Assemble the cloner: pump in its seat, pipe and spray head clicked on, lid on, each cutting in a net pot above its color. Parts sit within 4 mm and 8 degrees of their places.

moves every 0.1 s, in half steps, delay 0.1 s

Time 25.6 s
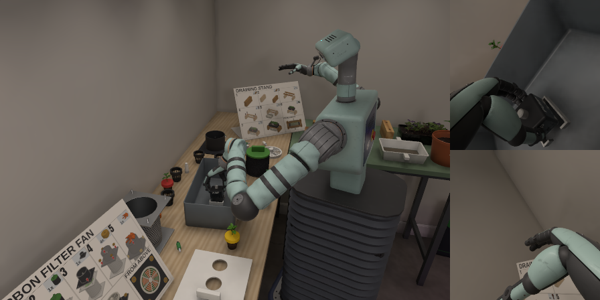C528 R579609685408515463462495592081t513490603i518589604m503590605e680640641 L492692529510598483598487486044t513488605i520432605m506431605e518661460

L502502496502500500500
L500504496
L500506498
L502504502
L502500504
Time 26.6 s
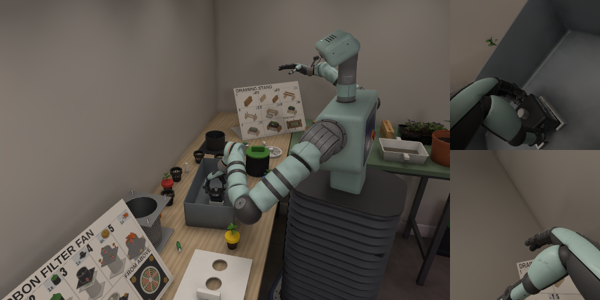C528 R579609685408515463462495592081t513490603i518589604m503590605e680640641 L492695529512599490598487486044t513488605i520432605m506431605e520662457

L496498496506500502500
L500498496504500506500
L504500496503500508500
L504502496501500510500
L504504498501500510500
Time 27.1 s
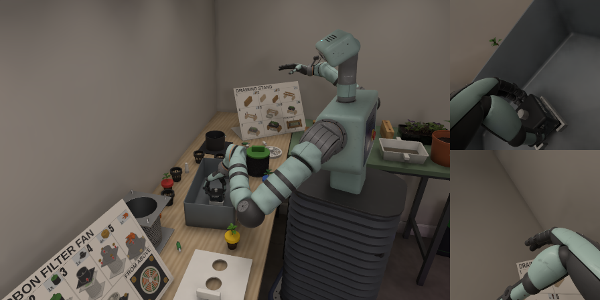C528 R579609685408515463462495592081t513490603i518589604m503590605e680640641 L492695529508600495599492486044t513489605i520432606m506432605e522662454

L506506498503500510500
L506508496503500508500
L504508496500500506500
L502506498
L502504498500500502500
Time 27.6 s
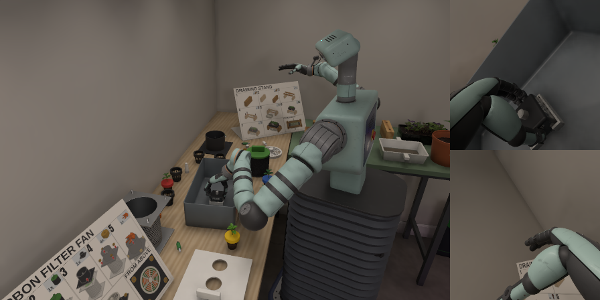C528 R579609685408515463462495592081t513490603i518589604m503590605e680640641 L492698528500600496599499486044t513489605i520432606m506432605e524664453

hold
hold
L502500498
L500496498
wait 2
L502498498
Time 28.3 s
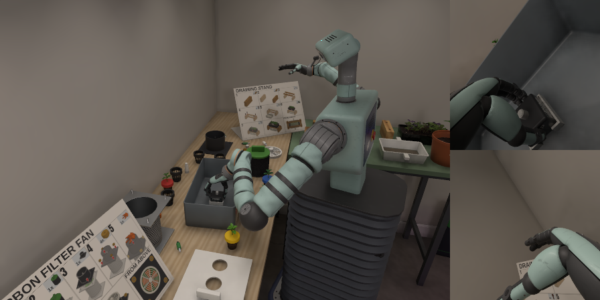C528 R579609685408515463462495592081t513490603i518589604m503590605e680640641 L492698528500600496599500486044t513489605i520432606m506432605e524664453

Lt502473494i499513498m499513497
Lt501487498i499506499m499506499
Lt500501500i500499500m501500500
Lm500499500
Lt500501500i500498500m500498500
Lt500501500i500498500m500498500
Lt500502500i500497500m500497500
Lt500509500i500492500m500492500
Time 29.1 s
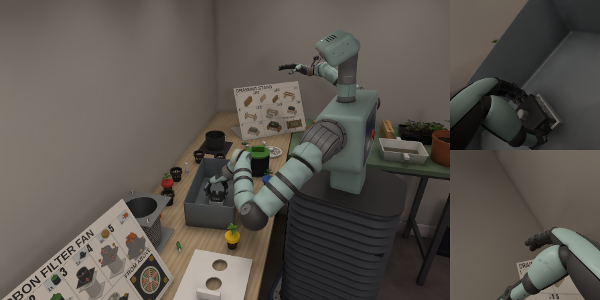C528 R579609685408515463462495592081t513490603i518589604m503590605e680640641 L492698528500600496599500486050t513492605i520430605m506430605e524664453

Lt500508500i500493500
Lt500505500i500496500m500496500
hold
L502492498
L502484498
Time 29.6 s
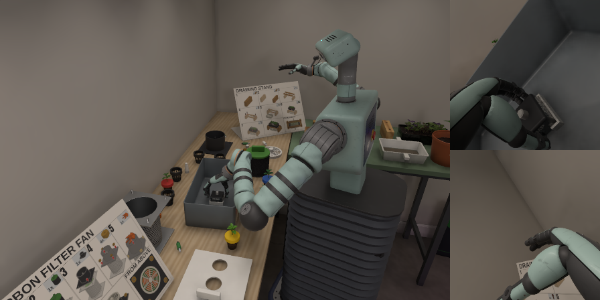C528 R579609685408515463462495592081t513490603i518589604m503590605e680640641 L492698528500600496599500486063t513499605i520423606m506423605e524664453

L500470498
L500452498502502500500
L500432498502504500500
L500414500504504500500
L496414506504506500500
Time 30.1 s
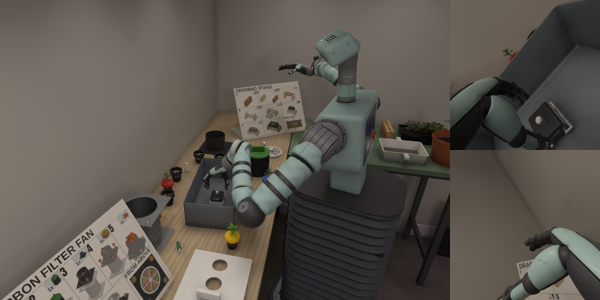C528 R579609685408515463462495592081t513490603i518589604m503590605e680640641 L492685528500600497599500484063t513499605i520423606m506423605e522662453

L487422515504508500500
L476440530506508500500
L465458545506508498500
L456474560506508498500
L449488570506508500500
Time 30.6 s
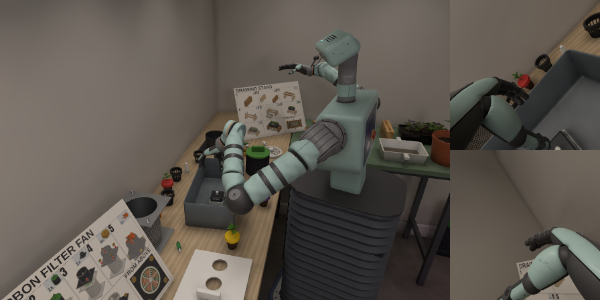C528 R579609685408515463462495592081t513490603i518589604m503590605e680640641 L486669537501600502597499477063t513499605i520423606m506423605e513655461

L444496577506508500500
L442498577506508500500
L444498577506508502500
L444500577508508501500
L444504575508508499500
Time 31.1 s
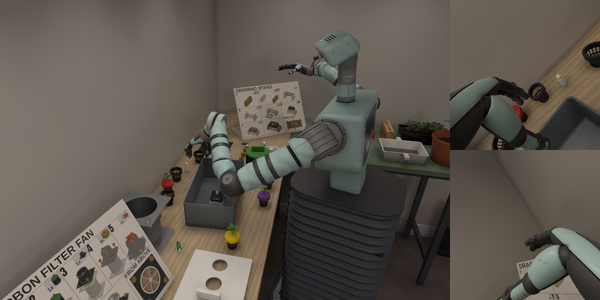C528 R579609685408515463462495592081t513490603i518589604m503590605e680640641 L470668559503600506595499469063t513499605i520423606m506423605e508652480

L445512572506508500500
L451526566506508502500
L456538560506508502500
L463544547506506502500
L473544534506504502500
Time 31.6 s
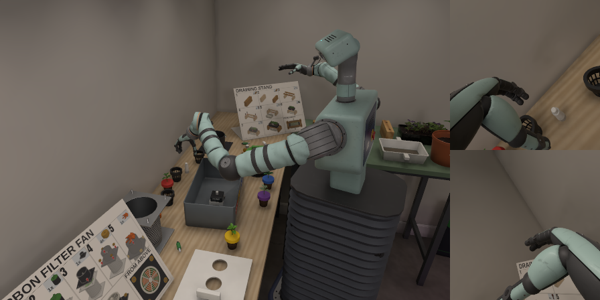C528 R579609685408515463462495592081t513490603i518589604m503590605e680640641 L456675579506599510593498462063t513499605i520423606m506423605e507647497

L482536523
L491526511502502502500
L498514502
hold
hold
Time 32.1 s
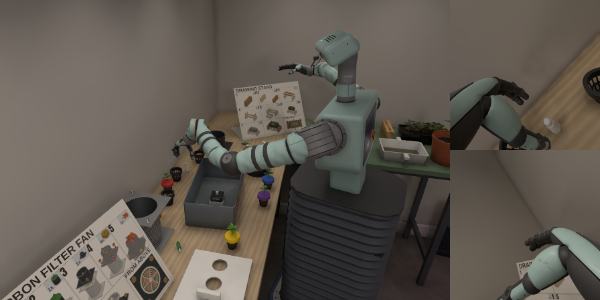C528 R579609685408515463462495592081t513490603i518589604m503590605e680640641 L453683584506599512592500460063t513499605i520423606m506423605e509647504

hold
L502506498t500494500i500505500m500506500
L502516500t500489500i500511500m500512500
L502530502t500489500i500511500m500512500
L504544504t500490500i500509500m500505500
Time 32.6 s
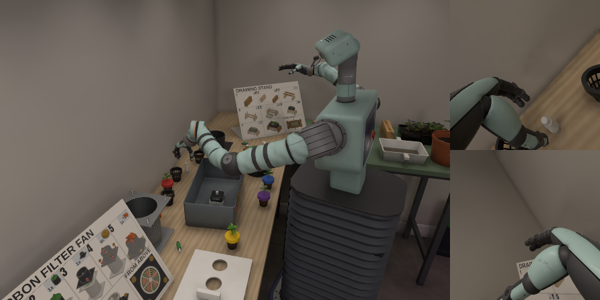C528 R579609685408515463462495592081t513490603i518589604m503590605e680640641 L453686584506599513592500460049t513492605i520430606m506431606e509648504

L504550504t500497500m500504500
L504548502t500497500
L504534502i500503499m500504499
L502520500t500490498i499506499m499506498
Lt500498500i500501500m500501500
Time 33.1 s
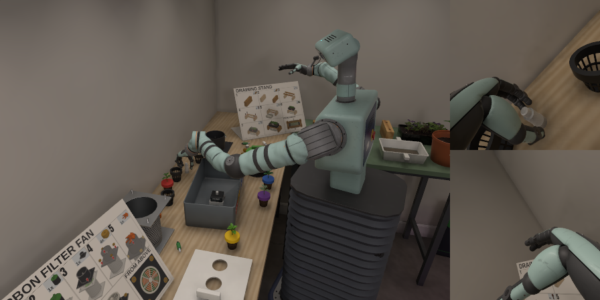C528 R579609685408515463462495592081t513490603i518589604m503590605e680640641 L454698585506599513592500460036t513486605i520438605m506437605e512651507

L502500498t500501500i500498500m500498500
Lm500497501
Li500498500
Lt500497500i500503500m500502500
Lt500491500i500509500m500508500
Lt500488500i500511500m500512500
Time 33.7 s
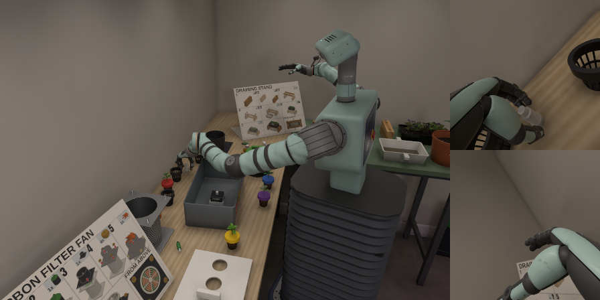C528 R579609685408515463462495592081t513490603i518589604m503590605e680640641 L454699586506599513592500460035t513484604i520437605m505437605e512651507

Lt500488500i500511500m500512500
Lt500496499i500501500m500501499
Lt500501500i500501500m500501500
Lt500496498i499502499m500503499
Lt501489497i499506498m500507498
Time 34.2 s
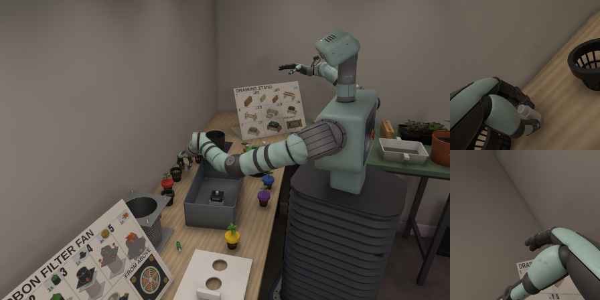C528 R579609685408515463462495592081t513490603i518589604m503590605e680640641 L454699586506599513592500460015t513474604i520447605m505446605e512651507

Lt501483495i499508498m499509497
Li499508498
L502494498t501486495
L502488496
L503480492500502500500
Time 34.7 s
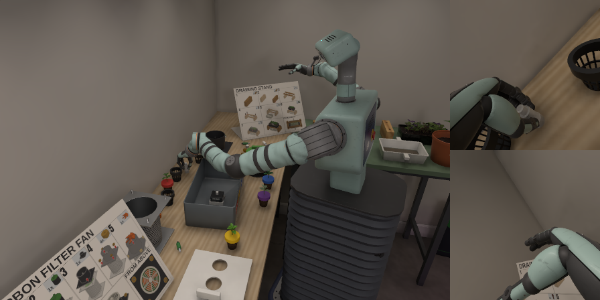C528 R579609685408515463462495592081t513490603i518589604m503590605e680640641 L454699586506599513592500460010t513472604i520449605m505449605e512651507

L511464483500506500500
L516446475500512500500
L523430464502518500500e480494445
L531422454502522500500
L534416445500524498500
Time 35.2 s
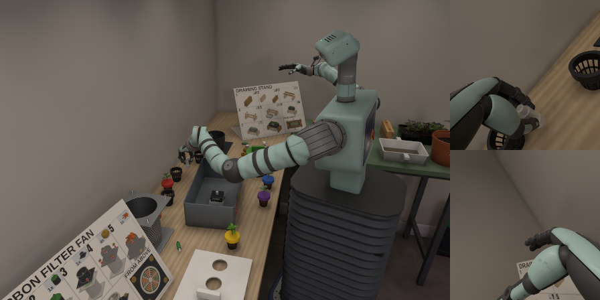C528 R579609685408515463462495592081t513490603i518589604m503590605e680640641 L457688581506599512588501453010t513472604i520449605m505449605e509651498

L538414441500526498500
L541420439500528498500
L543430434498530498500
L545442428500530498500
L548458424500528498500
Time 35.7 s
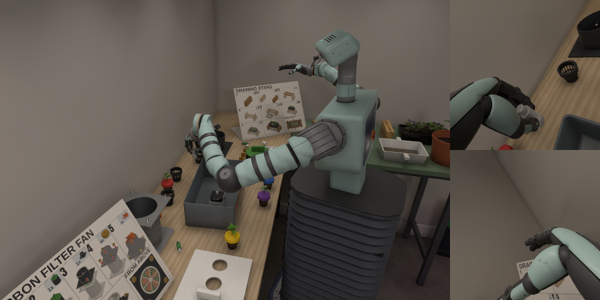C528 R579609685408515463462495592081t513490603i518589604m503590605e680640641 L468667565509599510573501432010t513472604i520449605m505449605e506647478

L552484420500528498500
L554506418500530498500
L552526420500530498500
L550542424500528498500
L545558432498526498500e549530438
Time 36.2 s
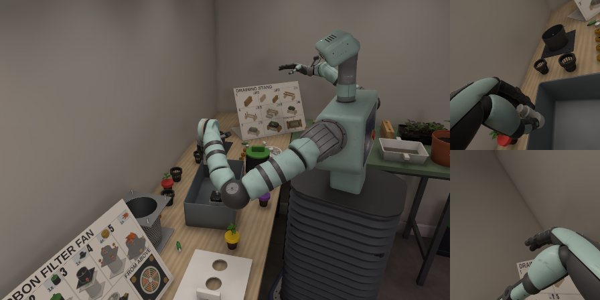C528 R579609685408515463462495592081t513490603i518589604m503590605e680640641 L482665543511599508552501415010t513472604i520449605m505449605e511647455

L538566443498524498500e550536452
L529562456500520498500
L523550466500516498500
L514534477500510498500t500487495
L507520487
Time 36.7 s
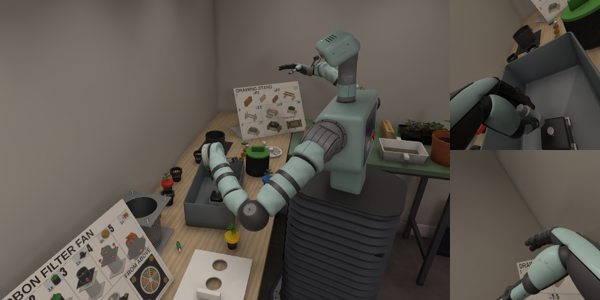C528 R579609685408515463462495592081t513490603i518589604m503590605e680640641 L491681529513599505534500406010t513472604i520449605m505449605e524655441

L504508496
L502502498
hold
hold
L502496498500500502500
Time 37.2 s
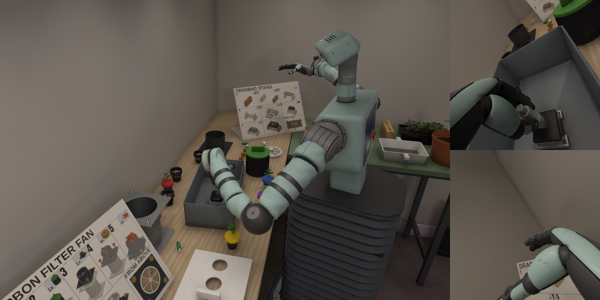C528 R579609685408515463462495592081t513490603i518589604m503590605e680640641 L492684528514599505532500405010t512472604i520449605m505449605e526656440

L502500498502500504500
L502504498506500506500
L502504498508500505500
L502506496506500506500
L502508498504500504500
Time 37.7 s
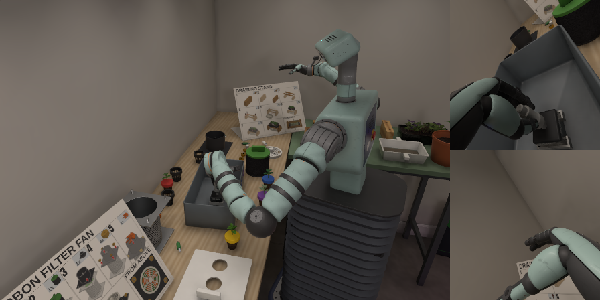C528 R579609685408515463462495592081t513490603i518589604m503590605e680640641 L492685528510599509532505405010t512472603i520449605m505449605e528658439

L502508498
L502506498
L502508498
L502506498
L500504498
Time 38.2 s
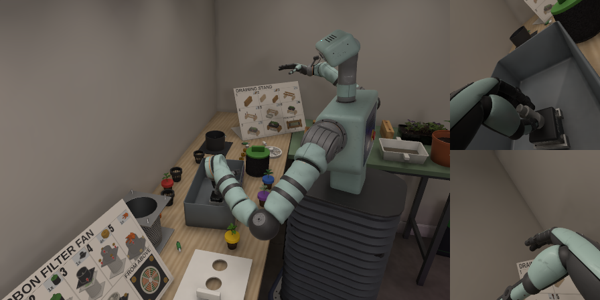C528 R579609685408515463462495592081t513490603i518589604m503590605e680640641 L492688528509599510532507406010t512472603i520449605m505449605e531661439

L500502498
hold
Lt502487496i498508497m500508496
hold
hold
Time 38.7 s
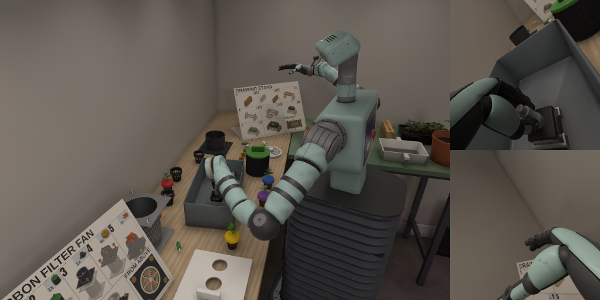C528 R579609685408515463462495592081t513490603i518589604m503590605e680640641 L492689528509599510532507406010t512472604i520449605m505449605e531661439

L502502498
L502506498
L500508498
L500512496e508512505
L502516496
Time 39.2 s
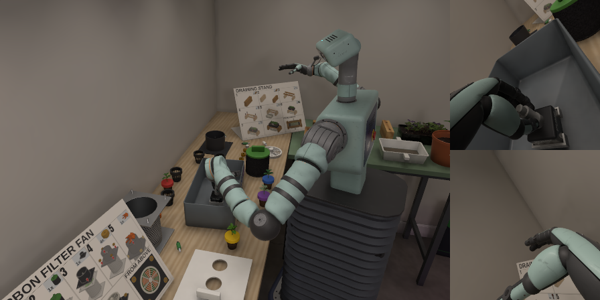C528 R579609685408515463462495592081t513490603i518589604m503590605e680640641 L492690528508599510532507406010t513473604i519450605m505450604e531661439

L500520498
L500522498t502485495i500506498m500506498
L500524496
L500524496
hold
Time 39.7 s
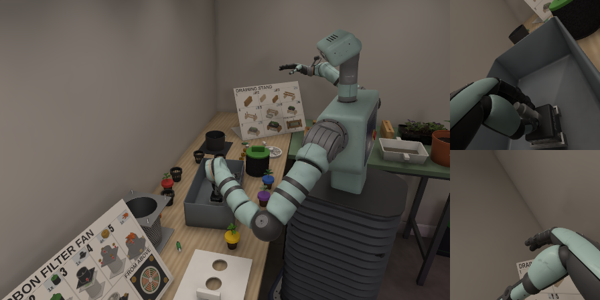C528 R579610685408515463462495592081t513490603i518589604m503590605e680640641 L492691528508599511532508406010t513472603i520450605m505448605e532663440

L500510498
L500506498
L500502498
L500498498
L500496498
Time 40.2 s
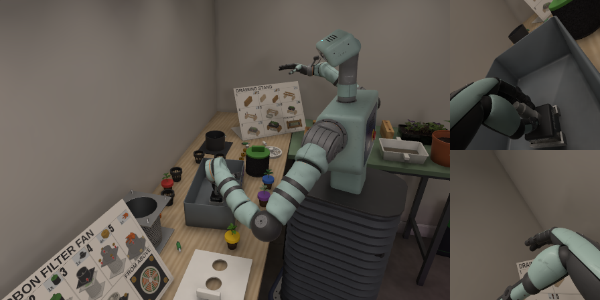C528 R579609685408515463462495592081t513490603i518589604m503590605e680640641 L492691528508599510532507406010t513471603i521449605m505448605e532663440

hold
hold
Lt501484494i498508497m500510495
L500502498t501485495m500509496
L500506498t501488496i498506498m500508496
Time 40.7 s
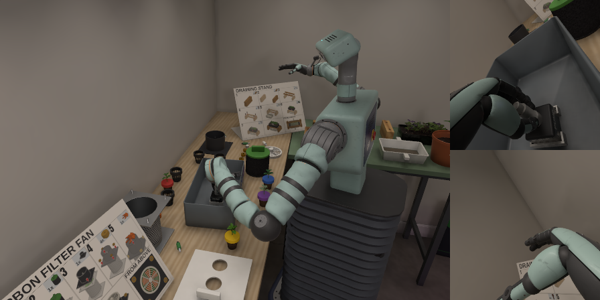C528 R579609685408515463462495592081t513490603i518589604m503590605e680639641 L492691528509599510532507406010t513471603i520449605m505448605e532662440

L500510498t501487496i498507498
L500514498t501484494m500509496
L500516498t501482493i499509497m500510496
L500520498t501481493
L500524498i498509497m500511496
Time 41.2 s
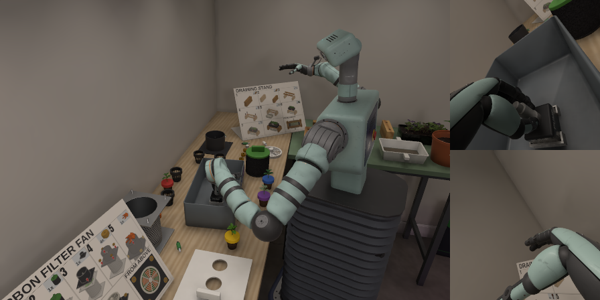C528 R579609685408515463462495592081t513490603i518589604m503590605e680639641 L492691528508599511532508406010t514471603i520449605m505448605e532663440

L500526498
hold
hold
L498518498
L498514498
L498510498
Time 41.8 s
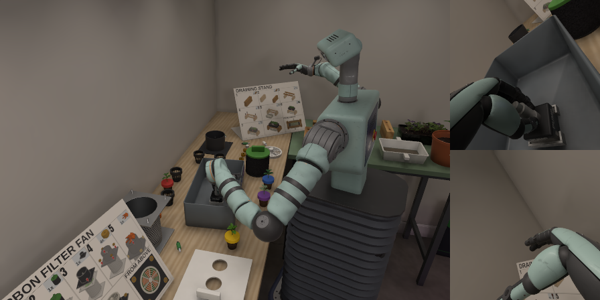C528 R579609685408514463462495592081t513490603i518589604m503590605e680640641 L493692528508599511532508406010t513471603i520450605m505448605e532663440

L500504498
hold
L500504498
L500504498
hold
L500498498500500500500
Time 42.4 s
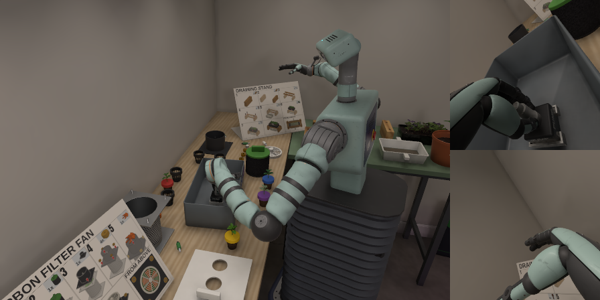C528 R579609685408515463462495592081t513490603i518589604m503590605e680639641 L492691528508599510532507406010t513472604i520450605m505448605e532662440

hold
hold
hold
hold
L502496498
hold
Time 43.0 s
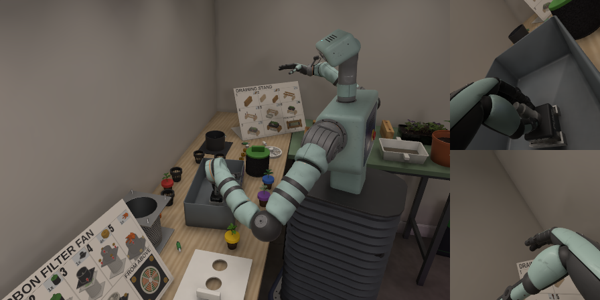C528 R579609685408515463462495592081t513490603i518589604m503590605e680639641 L492691528508599510532507406010t513472604i520449605m505448605e532662440

L500498498
hold
Lt502488496i499506498m500507497
Lt500498500i500501500m500501500
Lt500501500i500499500m500499500
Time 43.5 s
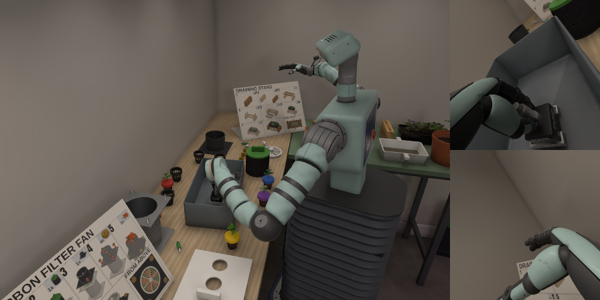C528 R579609685408515463462495592081t513490603i518589604m503590605e680639641 L492691528508599510532507406011t513472604i520449605m505448605e532662439

Lt500501500i500498500m500498500
Lt500501500i500498500m500497500
Lt500502500i500498500m500497500
Lt500508500i500493500m500493500
Lt500514500i500489500m500490500
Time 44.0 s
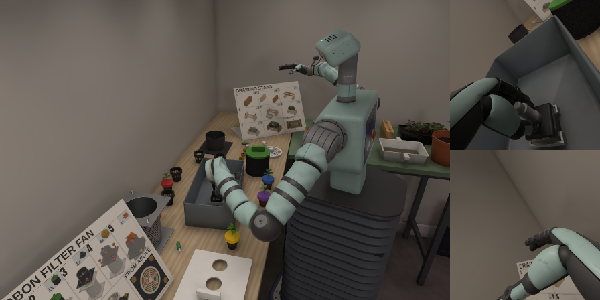C528 R579609685408515463462495592081t513490603i518589604m503590605e680639641 L492691527508599510532507406017t513475604i520446605m505445605e532662439

Lt500511500i500490500
hold
Lt500502500
hold
L502496498
L502490498
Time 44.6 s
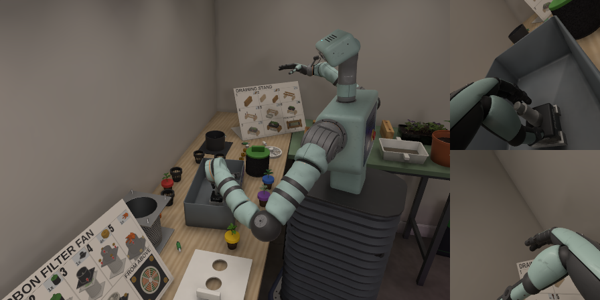C528 R579609685408515463462495592081t513490603i518589604m503590605e680639641 L492691528508599510532507406039t513487604i520435605m505435606e532662439

L500478498500498500500
L500456500498494502500
L498436498498486502500
L489426493498480502500
L473428488496474504500e473462494
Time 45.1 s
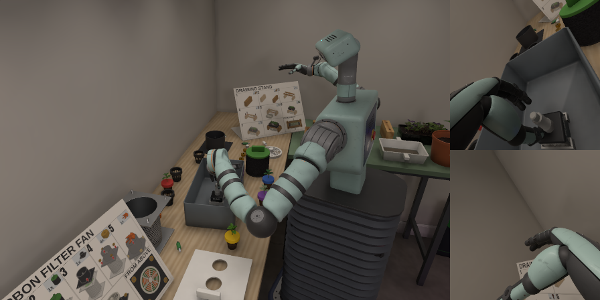C528 R579609685408515463462495592081t513490603i518589604m503590605e680640641 L492680527506599510539506408039t513487604i520435605m505435606e529657438

L454442479494468504500
L436460473494466504500
L419480466494464504500
L407492463494464504500
L401496460492464505500e481494519
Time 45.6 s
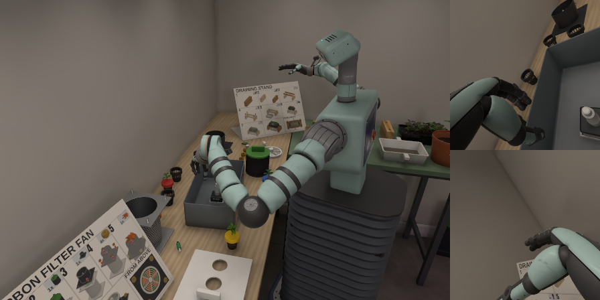C528 R579609685408515463462495592081t513490603i518589604m503590605e680640641 L474669521500600505566504425039t513487604i520435605m505435606e522648437

L400498458492464505500
L401498460492464505500
L405502461492464505500
L413512465490464505500
L423524470490466503500
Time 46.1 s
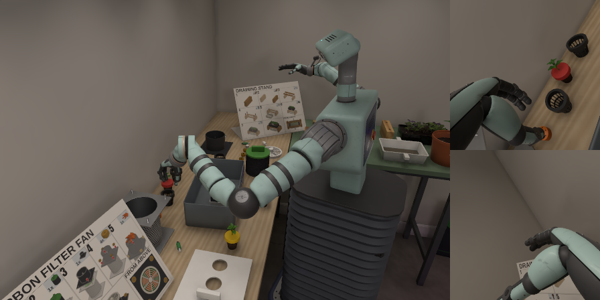C528 R579609685408515463462495592081t513490603i518589604m503590605e680639641 L447670510497600498587501451039t513487604i520435605m505435606e516645444

L442540476492468503500
L463554483492470503500
L481558489494476502500
L494552494496482502500
L500538498496488500500
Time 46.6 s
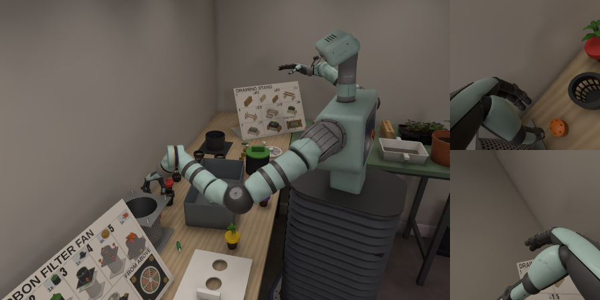C528 R578609685408515463462495592081t513490603i518589604m503590605e680639641 L434682505498600491597500476039t513487604i520435605m505435606e512648453

L502522500
L502508498
hold
hold
L500506498t500501500i500499500m500498500
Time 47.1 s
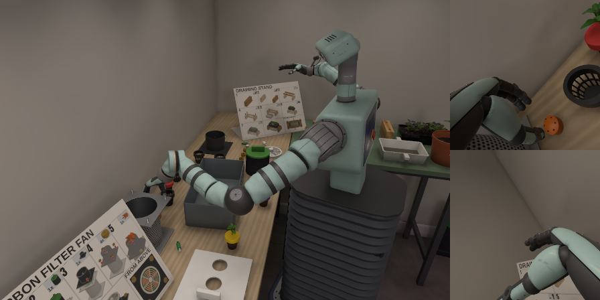C528 R579609685408515463462495592081t513490603i518589604m503590605e680640641 L434687505499599489598499480039t513487604i520435605m505435606e513650455

L500518496t500504500i500495500m500495500
L502532496
L502544494500498502500
L502548494
L502544494
